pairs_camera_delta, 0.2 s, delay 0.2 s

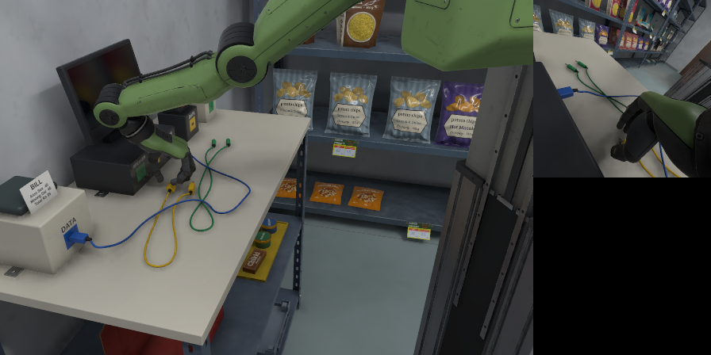R -218 -4 1050, -8 79 60, 97 -7 21, 30, tips 14 20 125, 21 65 125, 4 66 126, -12 48 116. Base. Camera 539, 0 -87 -49

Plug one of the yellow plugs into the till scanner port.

position x=-13 y=+0 z=+0 rotation rx=-0.2 ry=-0.2 rz=+2.0 grip=-1 thumb thumb_x=+0 thumb_y=+0 thumb_z=+0 index index_x=+1 index_y=+0 index_z=+0 middle middle_x=+0 middle_y=+0 middle_z=+0 ring ring_x=+0 ring_y=-1 ring_z=-1 | base forward=+0 left=+0 turn_left=+0.0
